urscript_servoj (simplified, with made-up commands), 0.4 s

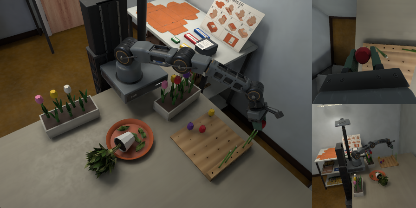R joints -26 71 30 -8 50 16, 727 310 208, 48 12 -87, 24 -97 -1, 33. Torso joints 516. Base. Camera 895 -476 1058, -49 41 -77, 59 81 5
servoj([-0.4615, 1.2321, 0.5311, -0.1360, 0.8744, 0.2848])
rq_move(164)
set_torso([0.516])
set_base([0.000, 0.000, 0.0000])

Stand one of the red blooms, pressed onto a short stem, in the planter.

servoj([-0.4606, 1.2638, 0.4994, -0.1356, 0.8747, 0.2837])
rq_move(201)
set_base([0.000, 0.000, -0.0001])
